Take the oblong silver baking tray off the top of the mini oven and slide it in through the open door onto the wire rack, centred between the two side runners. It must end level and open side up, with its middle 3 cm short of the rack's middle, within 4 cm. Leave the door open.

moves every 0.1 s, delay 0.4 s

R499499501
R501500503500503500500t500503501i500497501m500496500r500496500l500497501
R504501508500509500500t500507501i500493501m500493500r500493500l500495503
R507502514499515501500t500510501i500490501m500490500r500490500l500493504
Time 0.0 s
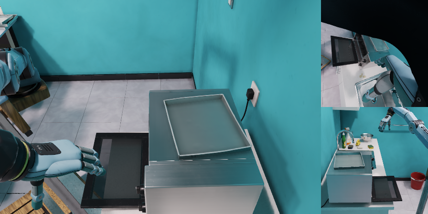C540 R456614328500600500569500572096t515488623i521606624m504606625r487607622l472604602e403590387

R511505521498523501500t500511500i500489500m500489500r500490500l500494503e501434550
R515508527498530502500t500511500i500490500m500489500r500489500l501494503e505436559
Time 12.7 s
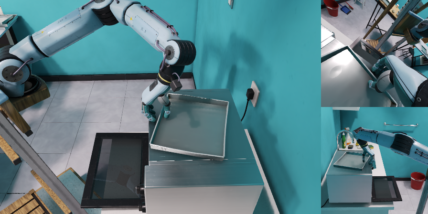C540 R502654421524597500403524496028t515525624i521569626m504568625r487568622l472570609e456590498

Rt500505500i500494500m500495500r500494500l500495500
R499498500t500505500i500492499
Rt500505500i500493499m500495500r500494500l500495500
Rt500504500i500494500m500495500r500494500l500495500
Rt500504500i500495500m500495500r500494500l500495500
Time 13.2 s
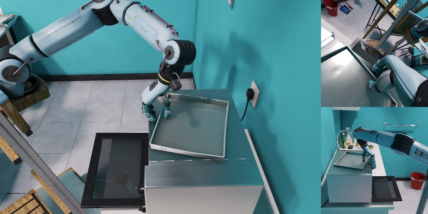C540 R501654421524597500403524497027t515526624i521569626m504568625r487568622l472570609e456590497

Rt500505500i500495500m500495500r500494499l500495500
Rt500505500i500494500m500495500r500494499l501495500
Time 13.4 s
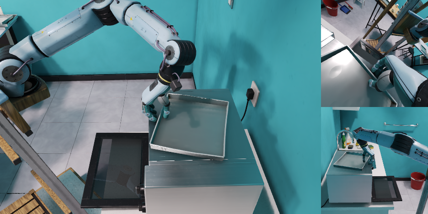C540 R502654421524597501403524497020t515529624i521564626m504564625r487563622l472566609e456590497

Rt500505500i500495500m500495500r500495500l501495500
Rt500505500i500494500m500495500l500495500
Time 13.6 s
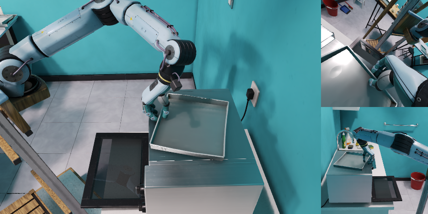C540 R502654421524597501403524497014t515532624i521561625m504562625r487560622l472564609e456590497

Rt500501500i500499500m500495500r500498500l500495500
Rt501510497i499493498m500499499r500497500l500494500
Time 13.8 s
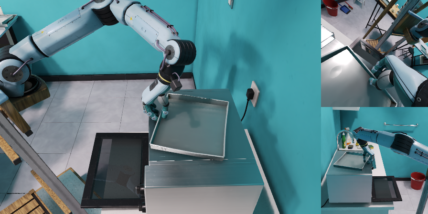C540 R502654421524597501403524497009t515534625i521557625m504559625r487556622l472561609e456590497

R498498500t503527488i499484493m500495497
R498491500499500500500t506541476i498476487m501492494
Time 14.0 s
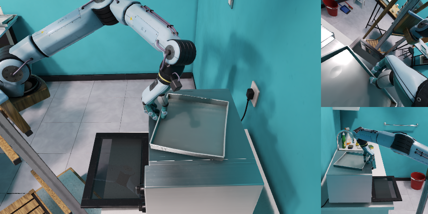C540 R502654421524597501403524497003t515537625i521555626m504556625r487553621l473558609e456590497

R497482501498500500500t506542473i497473485m501491494
R494473501497500501500t505542473i496472485m501489494r502492496
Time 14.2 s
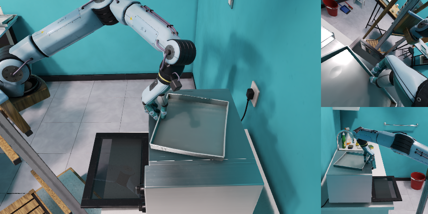C540 R502654421524597501403524497001t515537625i521554627m504553625r487551622l472555609e456590497

R489469501497500501500t505541474l500499500e493490507
R485472500
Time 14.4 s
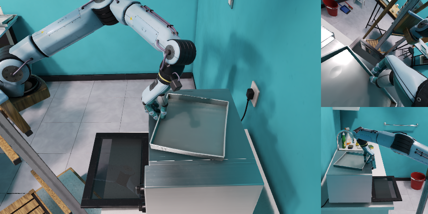C540 R502654421524597501403524497000t516539624i521554626m504552624r487550622l472551609e456590497

R485478500498500500500r501495497
R489486500
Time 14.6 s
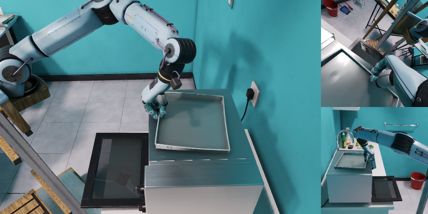C540 R502652421524597500403524497000t516541624i522554626m505552624r487551623l472550609e455589498

hold
hold
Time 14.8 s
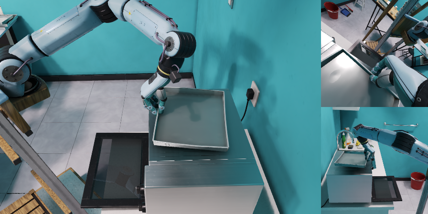C540 R500647421523597498403523496000t517541624i521554626m507552624r488548621l472550609e454587498

R498498500
Rr500497498
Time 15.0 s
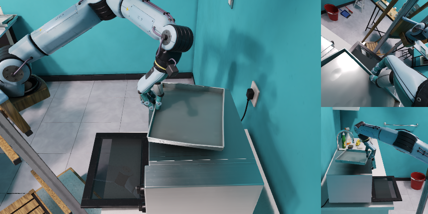C540 R498643421523597497403522496000t517541624i521553626m508552624r488547621l472549609e453585500

hold
R492499500500499500500
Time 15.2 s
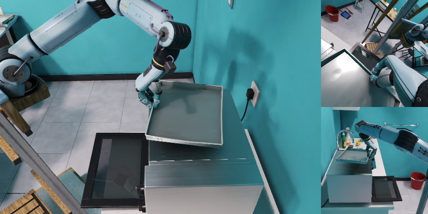C540 R497642421523597496403522496000t517541624i521553626m508552624r488547621l472549609e452585500

R480499499499498500500
R465499499498496500500
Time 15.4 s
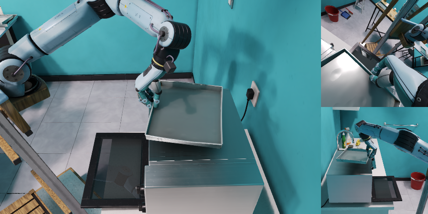C540 R497642421522597496403522496000t517541624i521553626m508552624r488547621l472549609e452585500

R450499499497495500500
R439499499497494501500t504541474m497488493r501496498
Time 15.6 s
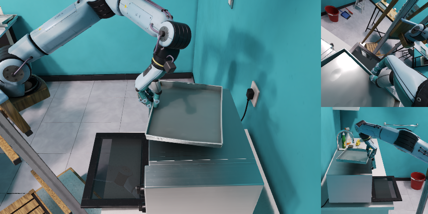C540 R497642421522597496403522496000t517541624i521553626m508552624r488548621l472549609e452585500

R434500498497494502500
R433500499498494502500
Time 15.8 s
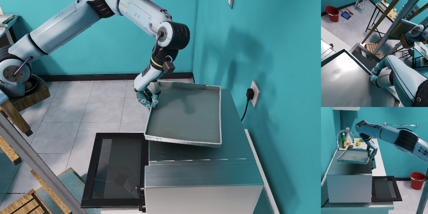C540 R495642420522597496403522495000t517541624i521553626m508552624r487548621l472549609e451584502

R433500499498494502500e476484523
R434500499498495502500
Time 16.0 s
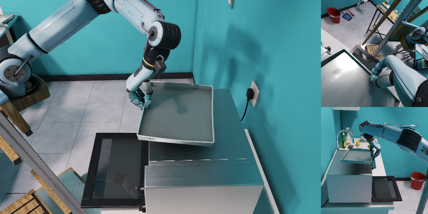C540 R487642420522597496403522492000t517541624i521553626m508552624r487548621l472549609e448581506

R434500499499495502500m497487492
R435500499499496502500
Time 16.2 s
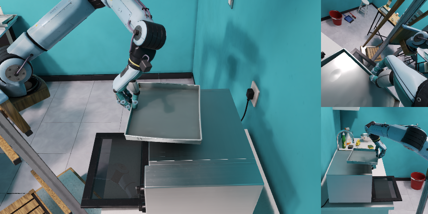C540 R477642420522598495403521488000t517541624i521553626m509552624r487548621l472549609e444577511

R436500499500496502500
R441507500500497502500m501492496
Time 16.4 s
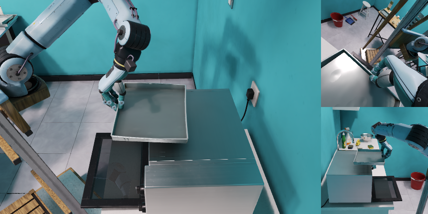C540 R465642420521598495403520484000t517541624i521553626m508552624r488548621l472549609e439574514

R449519500500497501500i498472484m502493497r501497499
R463533501
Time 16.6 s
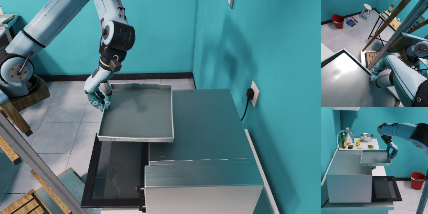C540 R454643420520598494404518481000t516541624i521553626m507552624r488548621l472549609e435572518

R480545501
R496550501
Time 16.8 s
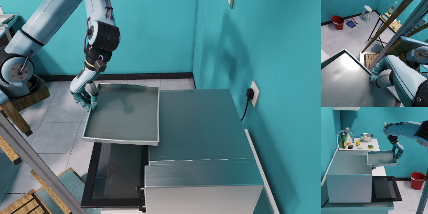C540 R444643419519598495404517479000t516541624i520553626m503550623r488547620l472549609e431568520

R510551500i497472485m501491496r501495498
R523545500
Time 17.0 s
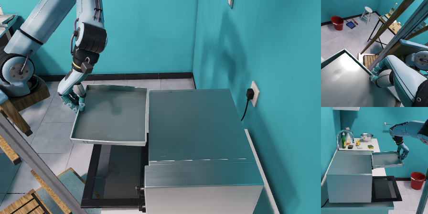C540 R434645420518598496404517477000t516541624i521553626m503550623r488547621l472549609e429567521

R536536500500499499500
R546526500500499498500
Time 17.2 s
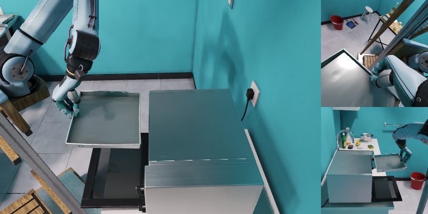C540 R430652420518598496404517476000t516541624i521553626m504551624r488548621l472549609e430567520

R551520500500499497500
R553516500500500496500
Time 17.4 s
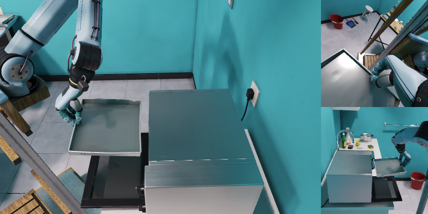C540 R431662420518598495404516476000t516541624i521553626m504551624r488548621l472549609e434571519

R553514501500500495500t503540475m501491495
R551514501500500494500
